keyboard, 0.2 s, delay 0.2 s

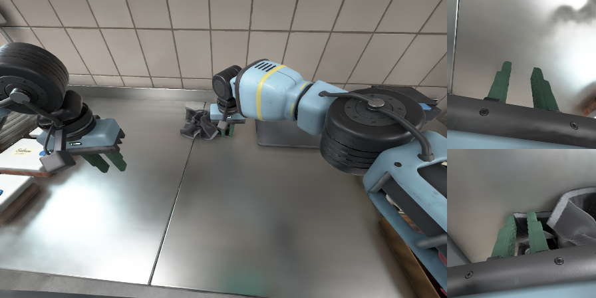R 14 391 465, -1 98 18, -100 -1 -2, 17. L -257 297 235, -1 100 9, -99 0 -10, 29. Base. Head 3 46. Camera 406, 0 72 70, 100 0 0

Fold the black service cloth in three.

R> a1 x8
